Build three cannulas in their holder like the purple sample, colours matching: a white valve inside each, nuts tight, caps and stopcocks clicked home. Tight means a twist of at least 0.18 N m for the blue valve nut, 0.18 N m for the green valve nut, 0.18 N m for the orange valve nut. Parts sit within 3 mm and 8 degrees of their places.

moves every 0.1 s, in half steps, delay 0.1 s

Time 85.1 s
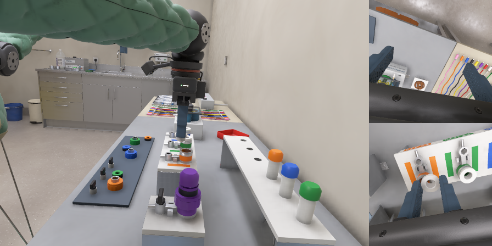C515 R502542372500600500500500600028e423488273 L423496543500600500487500599110e311443602

R509516489
hold
hold
hold
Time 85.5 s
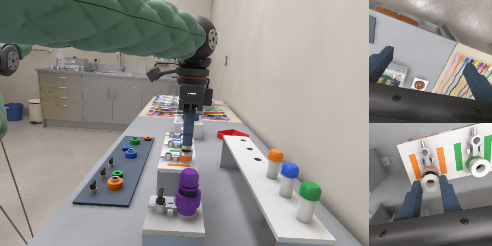C515 R504545370500600500500500600028e423489272 L423496543500600500487500599110e311443602

hold
R498498498
R498500498
R498502498
R498504498
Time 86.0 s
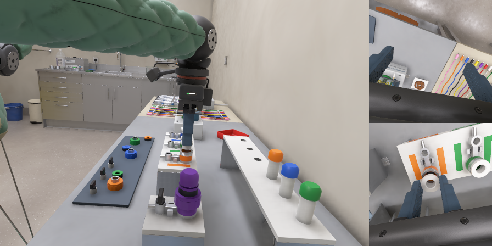C515 R503545370500600500500500600028e423489272 L423496543500600500487500599110e311443602

R498506498
R498508498
R498510500
R498510500
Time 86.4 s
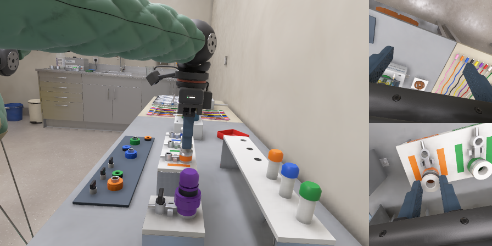C515 R503547370500600500500500600028e423490272 L423496543500600500487500599110e311443602

R498510498
R498514498
R498516498
R498520498
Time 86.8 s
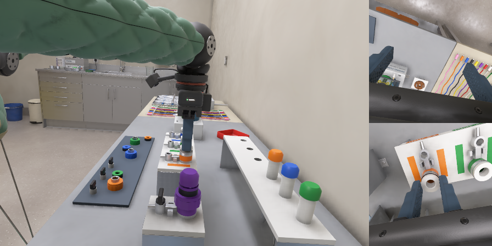C515 R503548371501600500500500600028e423490272 L423496543500600500487500599110e311443602

R498522498
R498526498
R498528498
R498530498
